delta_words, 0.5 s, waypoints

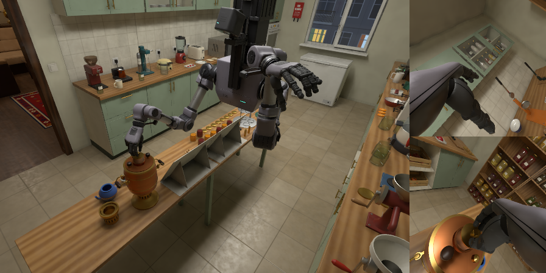R -334 740 943, -3 100 -1, -27 -2 -96, 26, tips 15 26 124, 22 67 125, 5 67 125, -11 40 65, -27 37 58. L 255 249 567, 35 69 -63, -8 69 71, 96, tips 15 12 123, 26 -105 124, 5 -106 125, -16 -106 122, -40 -102 103. Base. Camera 1117, 2 55 83, 100 -4 0

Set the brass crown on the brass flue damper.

R left 11 up 39 away 29 tipnear 1 ccw 5 open 10t500495500i500505500m500505500r500500501l500500500 L right 0 B500500500
